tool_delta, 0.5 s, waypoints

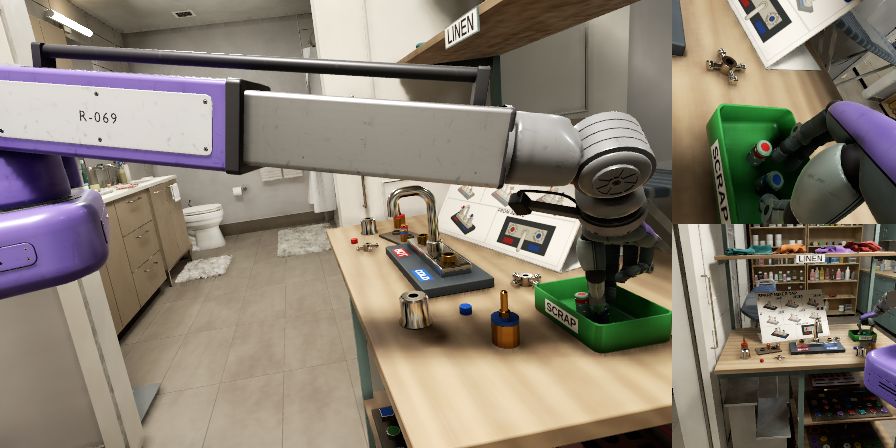R 320 259 502, 0 100 0, 62 0 78, 32, tips 15 24 122, 24 71 123, 6 71 123, -9 31 78, -19 32 70. Base. Camera 304, -3 22 97, 99 13 0

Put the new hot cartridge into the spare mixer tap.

R555538432500500500501t500500500i500500500m500500500r500500499l501500500 B500500500
